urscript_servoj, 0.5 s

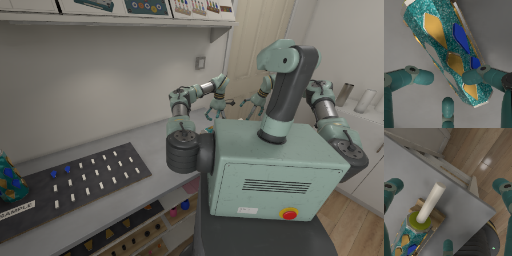R joints 105 22 -119 57 -80 71 -32, 700 -172 144, 25 21 -95, -73 -60 -32, 138, tips 0 -77 146, 67 39 147, -67 39 147. L joints 88 12 -79 66 -138 122 -130, 599 57 128, 1 0 -100, -78 -62 -1, 43, tips 0 30 132, 26 -15 132, -25 -15 133. Torso joints 333. Base. Camera -335 196 659, 84 0 -54, 3 -100 5
servoj([1.8324, 0.3823, -2.0842, 0.9885, -1.3996, 1.2324, -0.5632]) # right
rq_move(7) # right
set_thumb([0.000, -0.077, 0.146]) # right
set_index([0.067, 0.039, 0.147]) # right
set_middle([-0.067, 0.039, 0.147]) # right
servoj([1.5362, 0.2031, -1.3874, 1.1499, -2.4151, 2.1211, -2.2628]) # left
rq_move(178) # left
set_thumb([0.000, 0.030, 0.132]) # left
set_index([0.026, -0.015, 0.132]) # left
set_middle([-0.025, -0.015, 0.133]) # left
set_torso([0.333])
set_base([0.000, 0.000, 0.0000])

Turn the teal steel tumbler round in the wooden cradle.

servoj([1.9305, 0.0967, -2.1985, 1.0949, -1.3656, 1.4031, -0.3086]) # right
set_index([0.067, 0.039, 0.146]) # right
set_middle([-0.067, 0.039, 0.146]) # right
servoj([1.4568, 0.6707, -1.2935, 1.6786, -2.4390, 2.2364, -1.9715]) # left
rq_move(176) # left
set_middle([-0.026, -0.015, 0.132]) # left
set_torso([0.335])
set_base([0.000, 0.000, -0.0003])
